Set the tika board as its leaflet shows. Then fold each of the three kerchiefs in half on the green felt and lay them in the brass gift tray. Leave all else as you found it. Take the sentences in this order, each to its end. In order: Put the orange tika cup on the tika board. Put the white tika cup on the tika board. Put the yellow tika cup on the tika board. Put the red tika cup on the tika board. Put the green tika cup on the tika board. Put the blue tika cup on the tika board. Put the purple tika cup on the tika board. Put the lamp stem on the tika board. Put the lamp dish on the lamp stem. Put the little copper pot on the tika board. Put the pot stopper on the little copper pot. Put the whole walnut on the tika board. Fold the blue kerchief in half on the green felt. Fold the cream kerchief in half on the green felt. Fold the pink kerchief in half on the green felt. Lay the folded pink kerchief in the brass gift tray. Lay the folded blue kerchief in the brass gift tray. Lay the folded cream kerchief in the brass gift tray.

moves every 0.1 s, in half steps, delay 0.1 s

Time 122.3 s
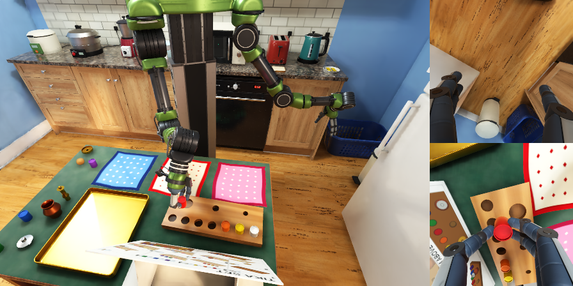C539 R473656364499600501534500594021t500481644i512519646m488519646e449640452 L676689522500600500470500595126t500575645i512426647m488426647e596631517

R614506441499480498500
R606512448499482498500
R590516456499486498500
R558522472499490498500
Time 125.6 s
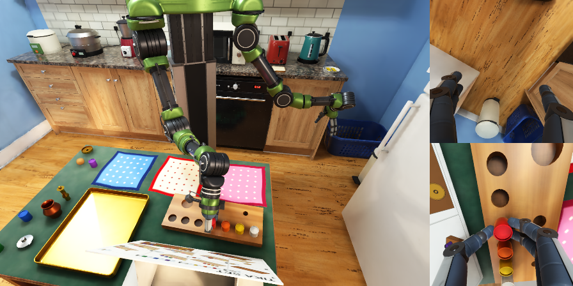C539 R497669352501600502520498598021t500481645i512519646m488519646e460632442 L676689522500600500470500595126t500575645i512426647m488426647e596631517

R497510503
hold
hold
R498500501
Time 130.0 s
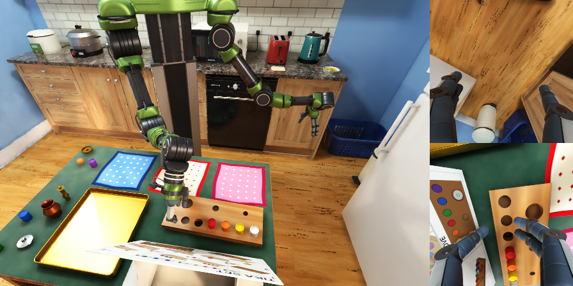C539 R469657355499600500524500597043t500469645i512529646m488530647e434631443 L649689523499600500470500595126t500575645i512426647m488426647e568630518

hold
hold
hold
hold
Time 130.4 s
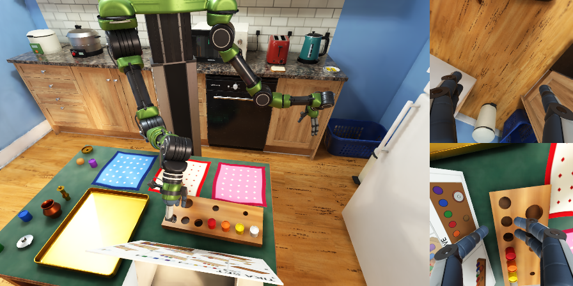C539 R468656355500600500524500597043t500469645i512529646m488530647e433632443 L648688523500600500470500595126t500575645i512426647m488426647e568631518

hold
hold
hold
hold
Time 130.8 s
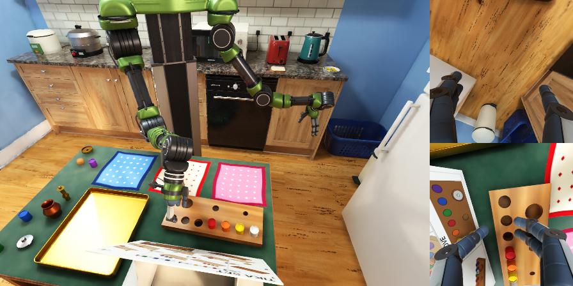C539 R469656355500600500524500597043t500469645i512529646m488530647e433632443 L649689523500600500470500595126t500575645i512426647m488426647e568631518

R496498501t500499500i500502500m500501500
R484496504500502500500t500496500i500505500m500504500
R467494508500504500500
R442490511500506500500
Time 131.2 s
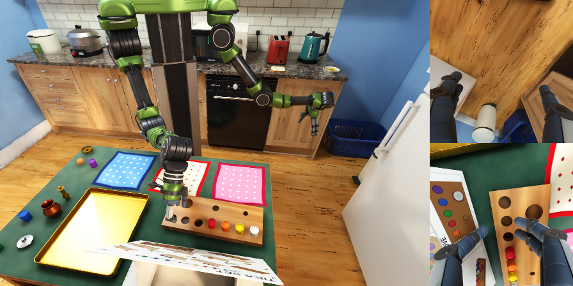C539 R468656355500600500524500597046t500468645i512531646m488530647e433632443 L648689523500600500470500595126t500575645i512426647m488426647e568631518

R418486515500510500500m500502500
R396482517500512500500
R382480520499516498500
R374480521499516498500
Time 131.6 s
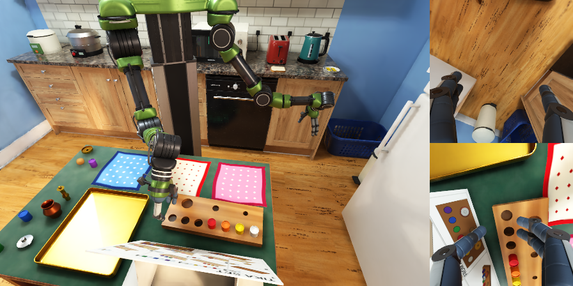C539 R457655357500600500529500596051t500465645i512534646m488533647e428635445 L648689523500600500470500595126t500575645i512426647m488426647e568631518

R370482523500518500500
R368484523500518500500
R368486523500518500500
R369490521500520500500
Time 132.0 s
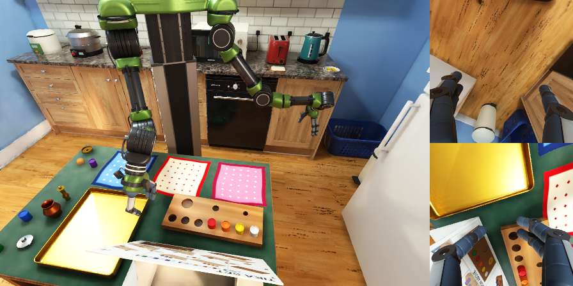C539 R437652360501600500538500593051t500465645i512534646m488534647e420638449 L648689523500600500470500595126t500575645i512426647m488426647e568631518

R368492519501520502500
R368496513501520502500
R364496506501522502500
R360498496500524500500
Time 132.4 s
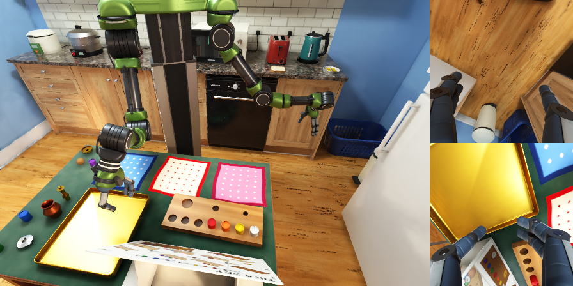C539 R416650363500600500547500588051t500465645i512534646m488534647e413640451 L648689523500600500470500595126t500575645i512426647m488426647e568631518

R357498489500524500500
R355498483500524500500
R355496477500524500500
R355496472501526502500
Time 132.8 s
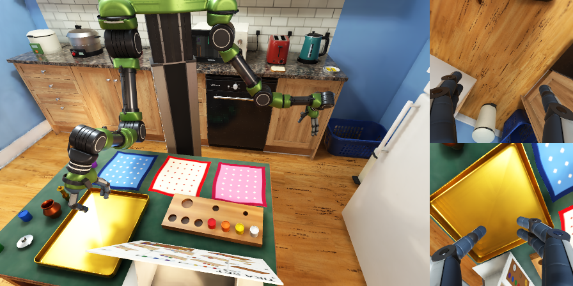C539 R394650362501600500558500581051t500465645i512534646m488534647e405640450 L648689523500600500470500595126t500575645i512426647m488426647e568631518

R359498469501526502500
R362498466499524503500
R365498465498522501500
R372498464498522501500
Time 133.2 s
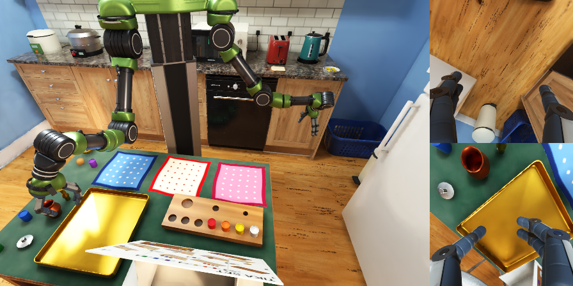C539 R372650357500600500569499572051t500465645i512534646m488534647e397636443 L648688523500600500470500595126t500575645i512426647m488426647e568631518

R378498464500522500500
R386498468500520500500
R393500469498518501500
R402502472498514501500
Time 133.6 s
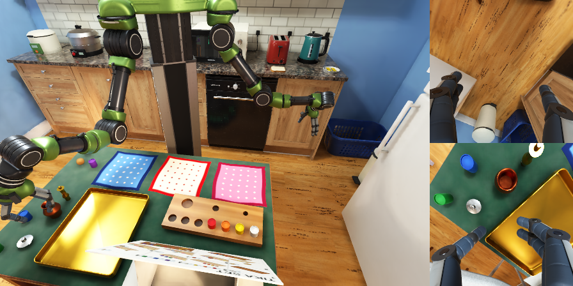C539 R352650351501600501577499564051t500465645i512534646m488534647e389630437 L648688523500600500470500595126t500575645i512426647m488426647e568631518

R409506472498514501500
R414510474499514503500
R416516474499514503500
R422520473501512502500
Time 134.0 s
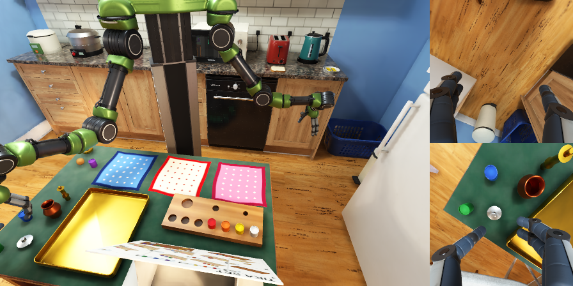C539 R337651346501600500582499557051t500465645i512534646m488534647e381623431 L648688523500600500470500595126t500575645i512426647m488426647e568631518

R424522475500510500500
R431526474500510500500
R433528474498510501500
R442528477498508501500
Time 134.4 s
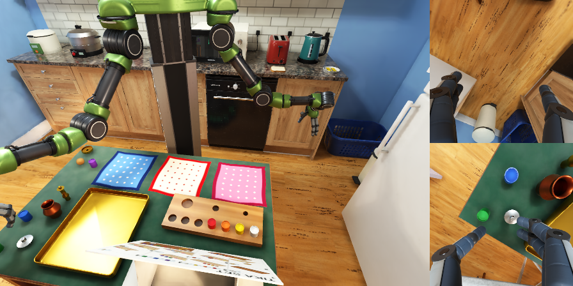C539 R325654341501600501586499552051t500465645i512534646m488534647e375616427 L648688523500600500470500595126t500575645i512426647m488426647e568631518

R454526479498506501500
R467520485
R477514489498504501500
R485508495
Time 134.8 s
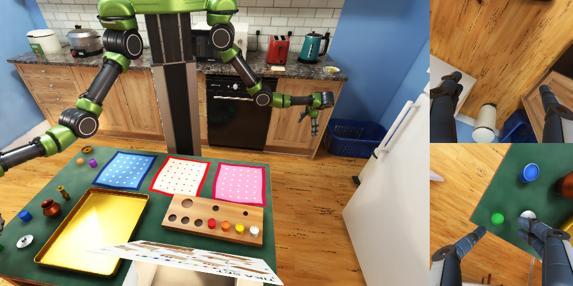C539 R317658338501600500587499548051t500465645i512534646m488534647e371609423 L648688523500600500470500595126t500575645i512426647m488426647e568631518

R493504498
hold
hold
hold
hold
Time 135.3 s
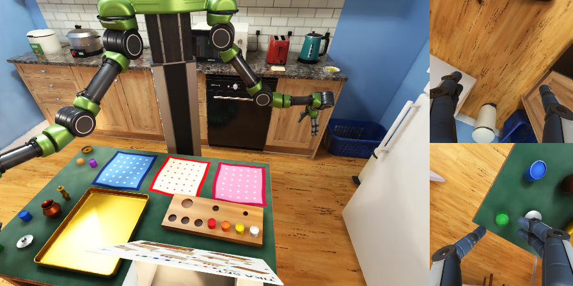C539 R315660336500600500588500547051t500465645i512534646m488534647e370607422 L648688523500600500470500595126t500575645i512426647m488426647e568631518

hold
R501498502
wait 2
R501504502
R501512502
R501522502
R500530500
R500536500
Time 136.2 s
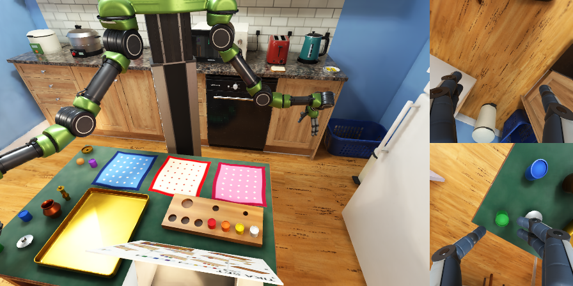C539 R315662336500600500588500547051t500465645i512534646m488534647e370607422 L648688523500600500470500595126t500575645i512426647m488426647e568631518

R500540500
R499540503
R499536503
R499530503
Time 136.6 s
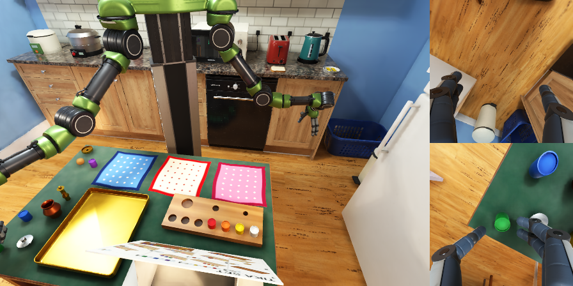C539 R315668336500600500588500547051t500465645i512534646m488534647e370606421 L648688523500600500470500595126t500575645i512426647m488426647e568631518

R499524503
R501518502
R501512502
hold
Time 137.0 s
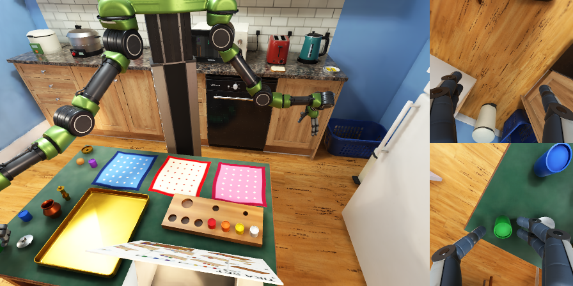C539 R315672336500600500588500547051t500465645i512534646m488534647e369605421 L648688523500600500470500595126t500575645i512426647m488426647e568631518

hold
hold
Rt500504500i500496500m500496500
Rt500505500i500495500m500495500
Rm500495500
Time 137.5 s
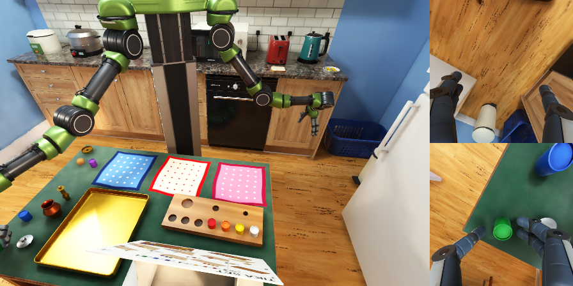C539 R315673336500600500588500547050t500466645i512534646m488533647e369605421 L648688523500600500470500595126t500575645i512426647m488426647e568631518

Rt500504500i500495500m500495500
Rt500504500i500495500m500495500
Rt500504500m500495500
Rt500504500i500496500m500495500
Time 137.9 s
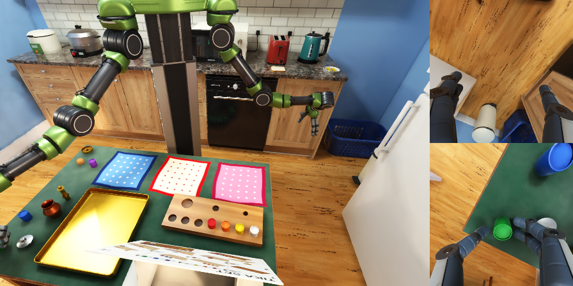C539 R315673336500600500588500547039t500471645i512528646m488527647e369605421 L648688523500600500470500595126t500575645i512426647m488426647e568631518

Rt500504500i500496500m500495500
Rt500504500i500496500m500495500
Rt500504500i500496500m500495500
Rt500504500i500496500m500495500
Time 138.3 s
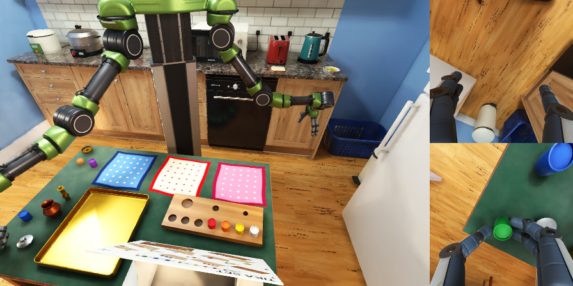C539 R315673336500600500588500547029t500476645i512523646m488521647e369605421 L648688523500600500470500595126t500575645i512426647m488426647e568631518

Rt500504500i500496500m500495500
Rt500499500i500496500m500500499
Rt500501500i500499500m500498499
Rt500507498i500496499m500493498
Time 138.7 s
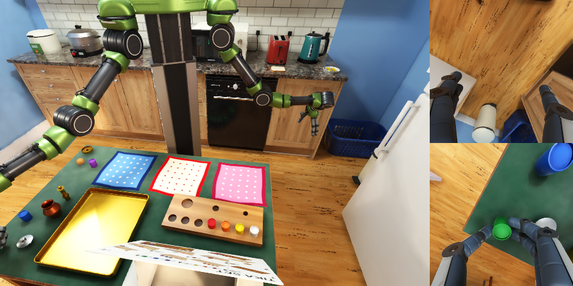C539 R315673336500600500588500547024t500478645i512520647m488519647e369605421 L648688523500600500470500595126t500575645i512426647m488426647e568631518

Rt500514495i500492497m500489497
Rm500490497
Ri500491497m500490497
Rm500489497
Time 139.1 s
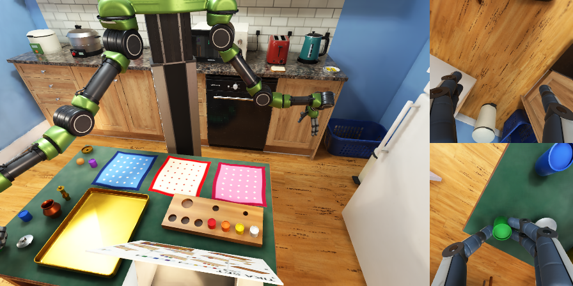C539 R315674336500600500588500547021t500480645i512519646m488518647e369605421 L648688523500600500470500595126t500575645i512426647m488426647e568631518

hold
Rt500512496i500490497m500489496
hold
Rt500513496m500488496
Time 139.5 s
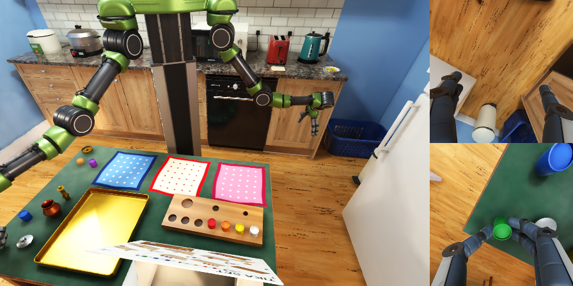C539 R315673336500600500588500547021t500480645i512519646m488518647e369605421 L648688523500600500470500595126t500575645i512426647m488426647e568631518

hold
R499492503i500489496
R499484503t500514495
R501470504m500487496
R501460504m500487495
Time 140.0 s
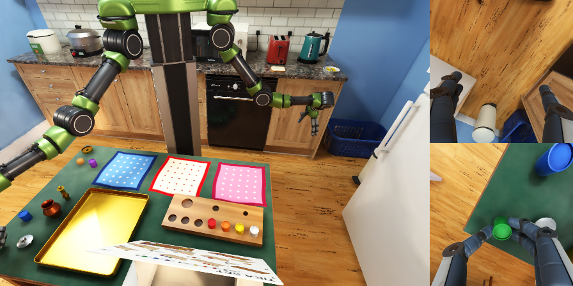C539 R315673336500600500588500547021t500480645i512519646m488518647e369606421 L648688523500600500470500595126t500575645i512426647m488426647e568631518

R504452505t500515494i500488496
R507446506
R519440510500498500500m500486495
R537438514500496500500t500515494
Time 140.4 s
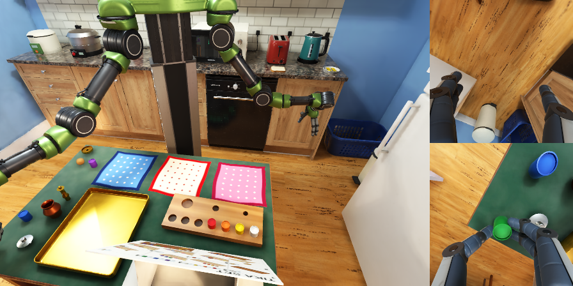C539 R315666336500600500588500547021t500480645i512519646m488518647e370608422 L648688523500600500470500595126t500575645i512426647m488426647e568631518

R565438519500492500500
R589438522502488499500
R608446528502484499500
R622454530502482499500
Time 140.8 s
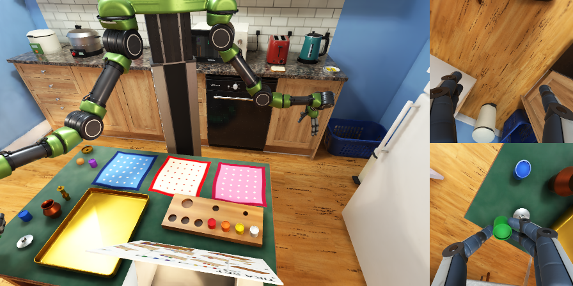C539 R324656339500600499586500550021t500480644i512519646m488518647e375614425 L648688523500600500470500595126t500575645i512426647m488426647e568631518

R623470533500482500500
R622484536500482500500
R620494541501482497500
R622498547501480497500
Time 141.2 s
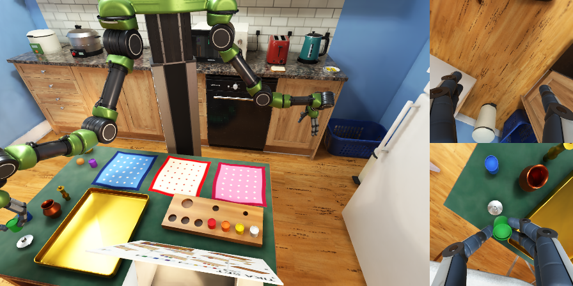C539 R340651343499600499582501558021t500480644i512519646m488518647e385624431 L648688523500600500470500595126t500575645i512426647m488426647e568631518

R626500552501478497500
R627502555502476499500
R630502558502476499500
R632502558500474500500
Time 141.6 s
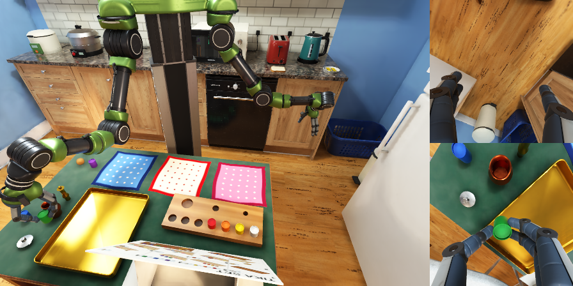C539 R363651351500600500574500568021t500480644i512519646m488518647e394632439 L648688523500600500470500595126t500575645i512426647m488426647e568631518

R634502557500474500500
R635504554502474499500
R635504548501474497500
R637504541501474497500
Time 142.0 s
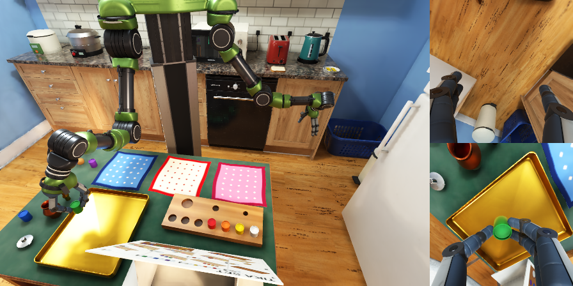C539 R384651360499600500563501577021t500480644i512519646m488518647e402639448 L648688523500600500470500595126t500575645i512426647m488426647e568631518

R635504531501474497500t500515495i500487495
R634504521502476499500
R633504508500476500500
R632504498499478498500
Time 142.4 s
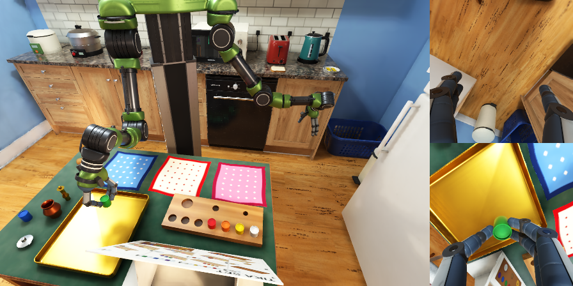C539 R407652365500600500552500586021t500480645i512519646m488518647e410642453 L648689523500600500470500595126t500575645i512426647m488426647e568631518

R633506491499478498500
R636506486499478498500
R639506485499478498500
R641508484499478498500
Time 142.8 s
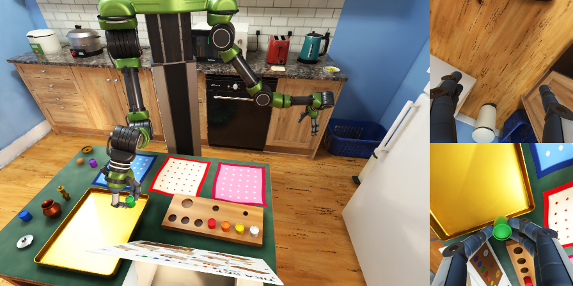C539 R428653364500600500541500591021t500480645i512519646m488518647e417641452 L649689523500600500470500595126t500575645i512426647m488426647e568631518

R641508482499478498500
R638510481500480500500
R632510483500482500500
R628510483499484498500
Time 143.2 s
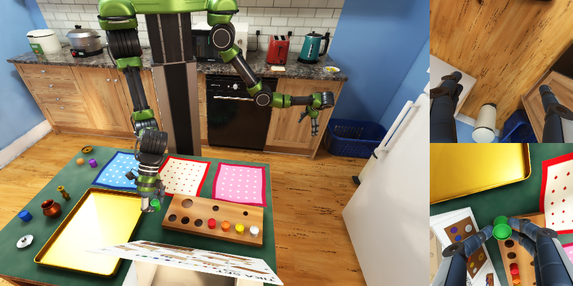C539 R451654361500600500530500595021t500480645i512519646m488518647e425637449 L649689523500600500470500595126t500575645i512426647m488426647e568631518

R625510479499484498500
R621512476499486498500
R611514476499488498500
R596516477499490498500
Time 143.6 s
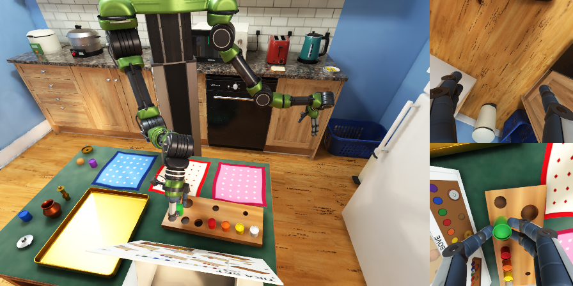C539 R472656358500600500521500598021t500480645i512519646m488518647e434632444 L649689523500600500470500595126t500575645i512426647m488426647e568631518

R565520485
R536524493
R513528500
R503528501
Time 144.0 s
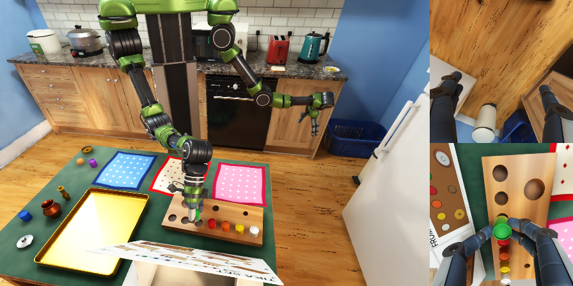C539 R484660354500600500517500599021t500480645i512519646m488518647e441627441 L649689523500600500470500595126t500575645i512426647m488426647e568631518

R498526501
R498520501
R498512501
hold
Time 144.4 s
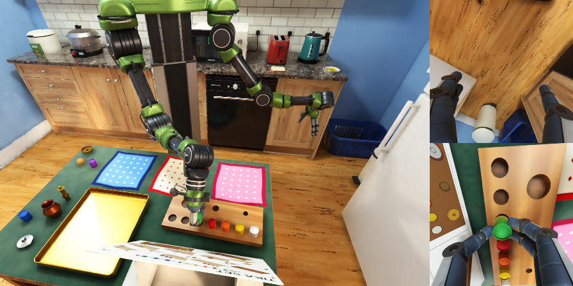C539 R485664354500600500517500599021t500480645i512519646m488518647e440628442 L648689523500600500470500595126t500575645i512426647m488426647e568631518

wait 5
R496498501
hold
hold
R496500501503500497500
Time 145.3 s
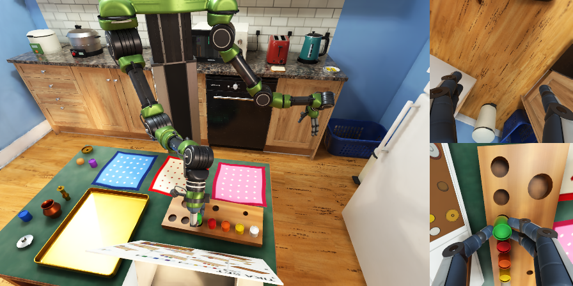C539 R485665354500600500517500599021t500480645i512519646m488518647e440628442 L649689523500600500470500595126t500575645i512426647m488426647e568631518

R496504501505500496500
R496506501505500496500
R496508501
R498508501
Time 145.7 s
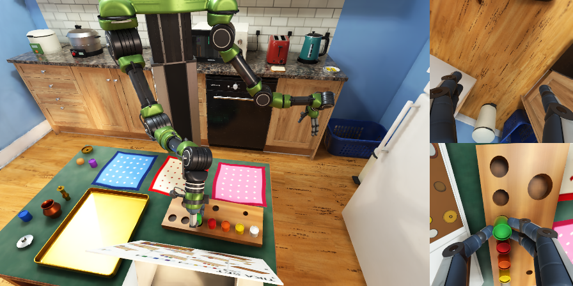C539 R485666354502600502517498599021t500480645i512519646m488518647e440628441 L648689523500600500470500595126t500575645i512426647m488426647e568631518

R498508501
R498508501
R496508501
R496510501
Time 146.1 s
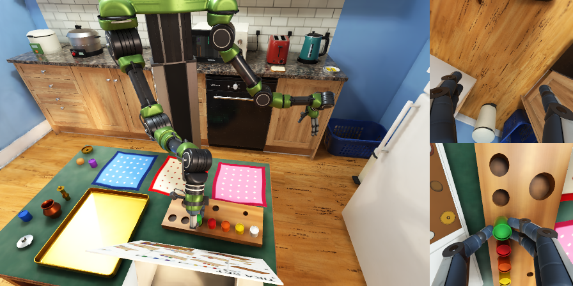C539 R485667354502600502517497599021t500480645i512518646m488518647e440628441 L649689523500600500470500595126t500575645i512426647m488426647e568631518

R497512503
R497514503
R494516502
R494520502
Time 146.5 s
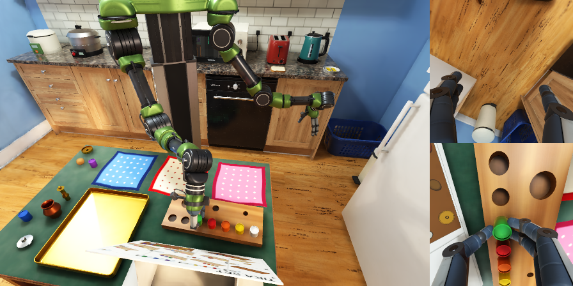C539 R485669355502600502517497599021t500480645i512518646m488517647e440628441 L649689524500600500470500595126t500575645i512426647m488426647e568631518

R496512500
hold
hold
hold
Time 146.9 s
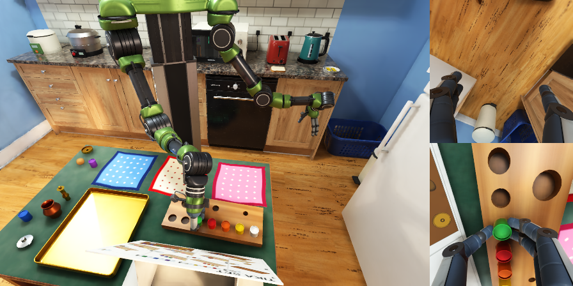C539 R485671354502600502517497599021t500480645i512518646m488518647e439628442 L649689523500600500470500595126t500575645i512426647m488426647e568631518

hold
Rt500508498i500493498m500493498
Rt500499500i500499500m500499500
Rt500498500i500501500m500501500
Rt500497500i500503500m500503500
R496500501t500497500i500504500m500504500
Rt500492500i500508500m500510500
Rt500489500i500508500m500511499
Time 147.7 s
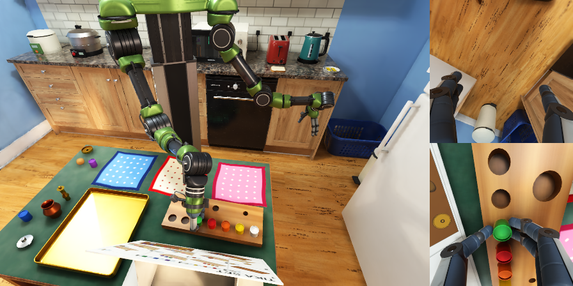C539 R485671354502600502517497599027t500477645i512521646m488521647e439628442 L648689523500600500470500595126t500575645i512426647m488426647e568631518

Rt500489500m500507499
Rt500491501m500503500
Rt500498500i500502500
Rt500503500
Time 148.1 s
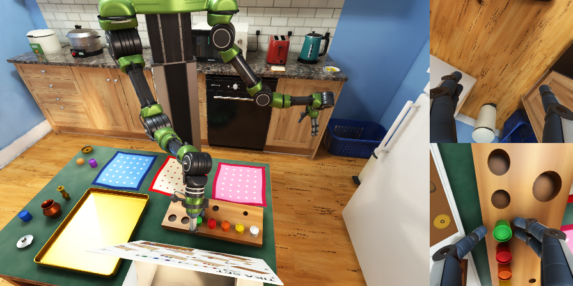C539 R485671354502600502517497599047t500466645i512529646m488530646e439628442 L648689523500600500470500595126t500575645i512426647m488426647e568631518

Rt500504500
hold
hold
hold
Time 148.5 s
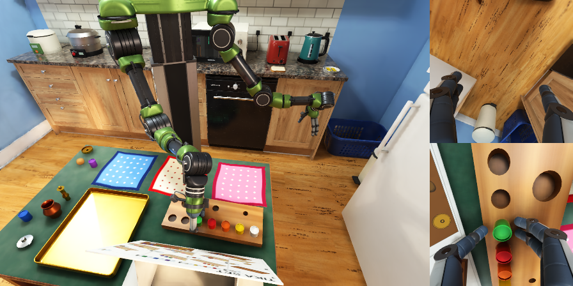C539 R485671354502600502517497599045t500468645i512530646m488530647e439628442 L648689523500600500470500595126t500575645i512426647m488426647e568631518

R496492501
R496484501
R498472501
R498464501t500496500i500504500m500504500
R498458501
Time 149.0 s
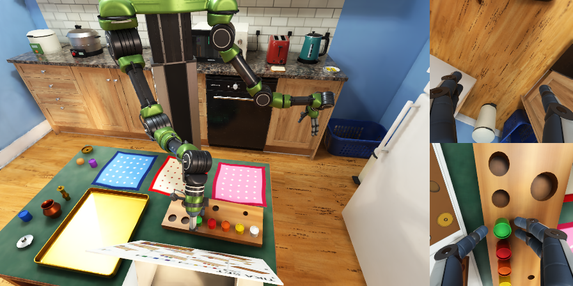C539 R485668354502600502517497599045t500468645i512530646m488530647e439628442 L648689523500600500470500595126t500575645i512426647m488426647e568631518

R497454503t500497500
R491456503
R481458507500502500500
R455462512498506501500
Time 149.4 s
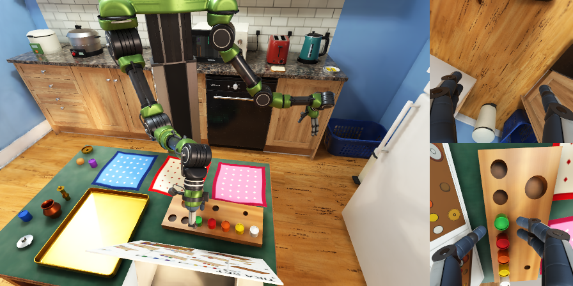C539 R484662355502600502517497599051t500465645i512533646m488534647e440627441 L649689523500600500470500595126t500575645i512426647m488426647e568631518

R427464521498510501500
R395468526497516503500
R375470531497518503500
R365476533499520503500
